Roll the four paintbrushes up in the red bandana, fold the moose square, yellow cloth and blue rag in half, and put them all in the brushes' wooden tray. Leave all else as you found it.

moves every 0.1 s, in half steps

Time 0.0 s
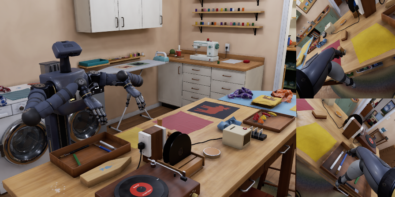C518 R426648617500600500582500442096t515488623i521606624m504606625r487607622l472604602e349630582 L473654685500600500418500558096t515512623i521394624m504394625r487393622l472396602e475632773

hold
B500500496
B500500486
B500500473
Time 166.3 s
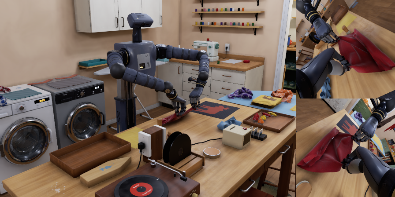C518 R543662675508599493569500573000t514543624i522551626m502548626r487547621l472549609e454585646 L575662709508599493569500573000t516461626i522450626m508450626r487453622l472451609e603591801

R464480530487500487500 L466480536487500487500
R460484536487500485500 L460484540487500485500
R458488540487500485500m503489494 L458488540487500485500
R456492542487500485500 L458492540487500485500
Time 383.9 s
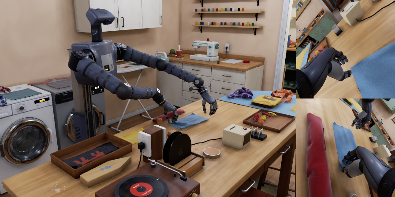C518 R534679690502600496599499511019t515530624i522564626m503564625r487566622l471566610e463610625 L599672703500600500435500576030t515476624i521431625m504430625r488431622l472428609e522599764

R504494506502472500500i499506500l501506499
R502496506502476500500r500502500
R502496504502480500500i500501500
R500498504500484500500
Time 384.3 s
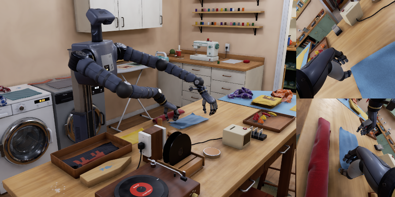C518 R534678691502600497596498528027t515526624i521567626m504567625r487568622l472571609e464607623 L599672703500600500435500576030t515476624i521431625m504430625r488431622l472428609e522599764

R500500504500488498500
hold
R500500500500498500500
hold
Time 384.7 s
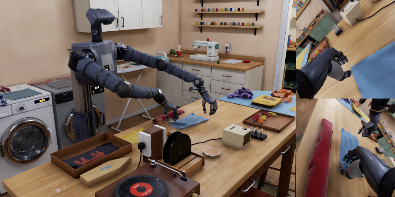C518 R534678692503600497595498532027t515526624i521568625m504567625r487568622l472571609e464607623 L599672703500600500435500576030t515476624i521431625m504430625r488431622l472428609e522599764

hold
R502504500500498500500
R502510500500496500500
R502514500500494500500
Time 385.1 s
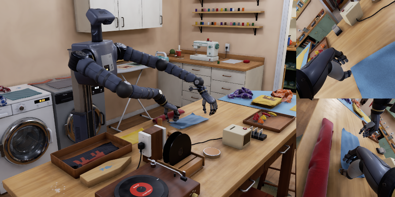C518 R535680692503600497594498534027t515526624i521568625m504567625r487568622l472571609e464607623 L599672703500600500435500576030t515476624i521431625m504430625r488431622l472428609e522599764

R502516500500492500500
R502514500500492500500
R502510500
R500506500500498498500
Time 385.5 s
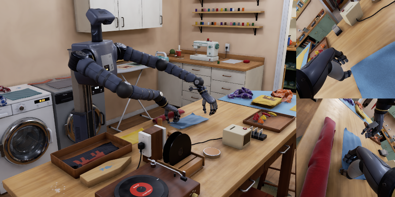C518 R535682692503600497592498538028t515525624i521568625m504567625r487568622l472571609e464607624 L599672703500600500435500576030t515476624i521431625m504430625r488431622l472428609e522599764

hold
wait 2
Rt500505500i500495500m500495500r500495500l500495500
hold
Rt500505500i500494500m500495500r500495500l500495500
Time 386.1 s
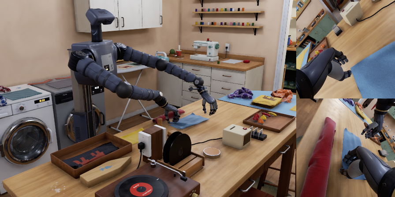C518 R535682692504600497592497539021t515528624i521564626m504564625r487565622l472567609e464608624 L599672703500600500435500576030t515476624i521431625m504430625r488431622l472428609e522599764

Rt500505500i500494500m500495500r500495500l500495500
Rt500505500i500494500m500495500r500495500l500495500
Rt500505500i500494500m500495500r500495500l500495500
Rt501505500i500494500m500495500r500495500l500495500
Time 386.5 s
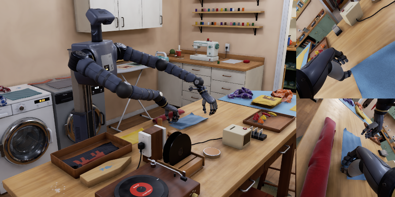C518 R535682692504600497592497539010t514533625i521557626m504558625r487559622l472561609e464608624 L599672703500600500435500576030t515476624i521431625m504430625r488431622l472428609e522599764

Rt501505500i500494500m500495500r500495500l501495500
Rt501506500i500493499m500495500r500495500l501495500
Rt500506500i500493499m500494500r500494500l500495500
Rt500506500m500494500r500494500l500495500
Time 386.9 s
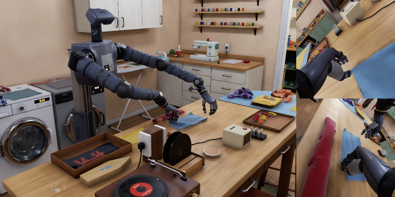C518 R535682692504600497592497539000t514537625i521551626m504552626r487552622l472554609e464608624 L599672703500600500435500576030t515476624i521431625m504430625r488431622l472428609e522599764

Rt501508499m500494499r500495500l500495500
Rt501508499l500496500
Ri500498500m501497499
R500506498t502517494i499493497m501494497
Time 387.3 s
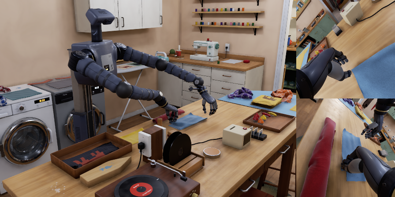C518 R535682692504600497592497539000t514539626i522549625m503550627r487548622l472549609e464608624 L599672703500600500435500576030t515476624i521431625m504430625r488431622l472428609e522599764

Rt503528488i498486494m501491495
Rt505535482i497482491m501488493
hold
Rt505533483
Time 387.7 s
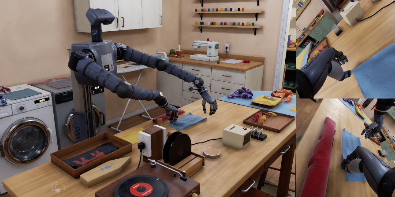C518 R535682692504600497592497539000t515541625i521548625m506550627r487548622l472549609e464608624 L599672703500600500435500576030t515476624i521431625m504430625r488431622l472428609e522599764

hold
Rm499488494
hold
hold
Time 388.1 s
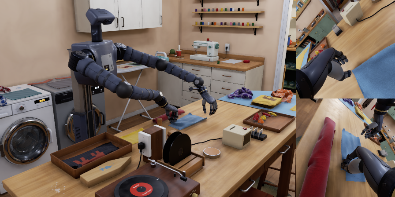C518 R535682692504600497592497539000t516541625i522548625m508551627r487548622l472549609e464608624 L599672703500600500435500576030t515476624i521431625m504430625r488431622l472428609e522599764

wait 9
R498498500500502502500
R498490498
R502482498502504500500e502486492
R502476496502504498500
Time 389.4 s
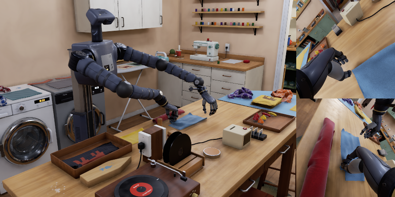C518 R535680691504600498593497537000t516541625i522548625m508551627r487547622l472549609e464606623 L599673703500600500435500576030t515476624i521431625m504430625r488431622l472428609e522599764

R500480496500504498500
R500486498
hold
hold
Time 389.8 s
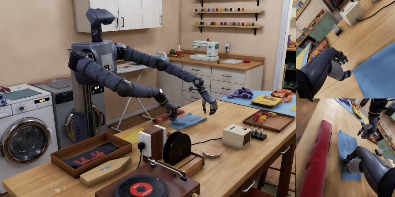C518 R536677691505600498593497535000t516541625i522548625m508551627r487547622l472549609e464605622 L599672703500600500435500576030t515476624i521431625m504430625r488431622l472428609e522599764

R500498500
hold
hold
hold
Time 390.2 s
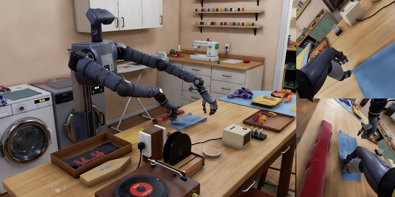C518 R536677691504600498593497535000t516541625i522548625m508551627r487547622l472549609e464605622 L599672703500600500435500576030t515476624i521431625m504430625r488431622l472428609e522599764

L490500507500502500500t500498500i500502500m500502500r500502500l500503500
L479500517t500495500i500505500m500504500r500505500l500505500
L466500528500504500500m500504500r500504500e497488558
L456500534498508500500t500496499i500502500m500501500e492486568
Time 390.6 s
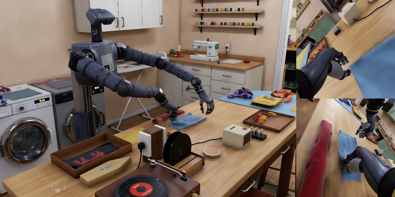C518 R536677691504600498593497535000t516541625i522548625m508551627r487547622l472549609e464605622 L593673707500600500437500578022t515471624i521435625m504434625r488435622l472433609e521598771

L450500539498508500500t501488497i500506498m500503499
L448502541498508500500t500498500i500502500m500501500
L446504541500508500500t501494498i500504499m500502499
L448504541500508500500t499506502i500497501m500500501
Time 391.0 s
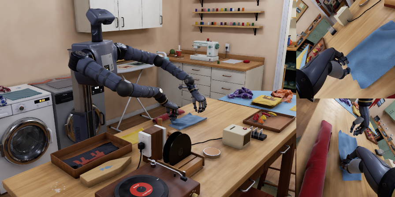C518 R536677691504600498593497535000t516541625i522548625m508551627r487547622l472549609e464605622 L582673716501600499442501582012t516464623i521439624m504436624r488435622l472433609e517596787

L450508539498508500500
L452512535498508500500
L465520526500508500500t500502500
L477528517
